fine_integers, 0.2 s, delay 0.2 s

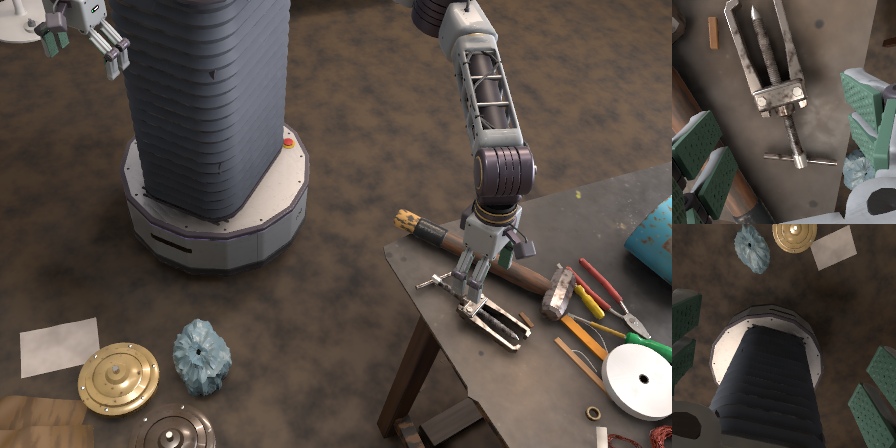R 504 60 259, 0 0 -100, 0 -100 0, 112. L 518 829 114, 6 16 -98, 95 -32 0, 88. Camera 1218 746 996, -61 -16 -78, -38 92 10
50392,6035,25864,31394,2,-42,11190,51797,82906,11442,-24638,-17709,-2189,8782

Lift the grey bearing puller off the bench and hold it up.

50386,6039,25864,31404,5,-27,11194,51659,83705,7522,-24644,-17701,-2193,8001
